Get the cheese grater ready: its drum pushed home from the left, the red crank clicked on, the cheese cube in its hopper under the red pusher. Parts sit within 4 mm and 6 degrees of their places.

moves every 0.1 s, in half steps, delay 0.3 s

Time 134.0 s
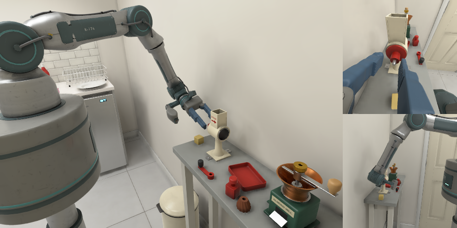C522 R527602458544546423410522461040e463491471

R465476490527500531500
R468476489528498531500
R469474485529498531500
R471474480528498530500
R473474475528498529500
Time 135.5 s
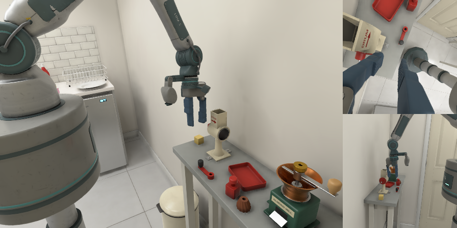C522 R513594433496598483415487449040e471447428

R525562416526496500500
R521560423523496501500
R518550433520498499500
R509530461513498499500
hold
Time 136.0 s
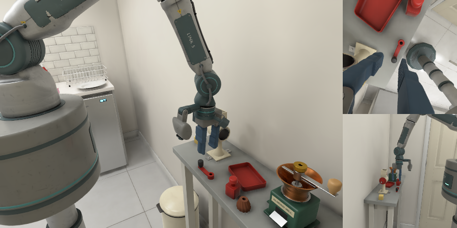C522 R519610411491599508417497444040e484460404

hold
hold
hold
hold
R497516501
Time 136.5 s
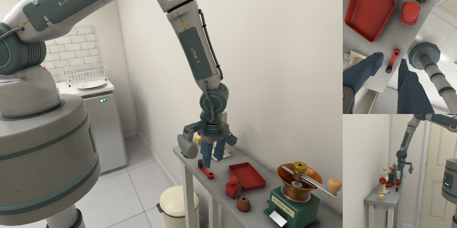C522 R520614406492599513418501443040e486464398

R495536504499500502500
R492552504
R494556505499500502497
R493550503
R496538502500502500492
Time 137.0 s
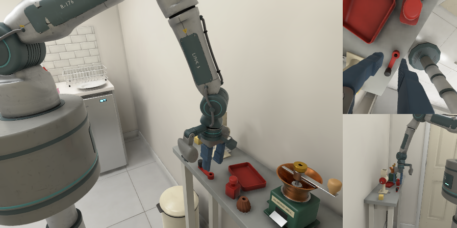C522 R520621406490599513418499443040e488470398

R499520502
R501506503
hold
R499496502
R497496501500500500468
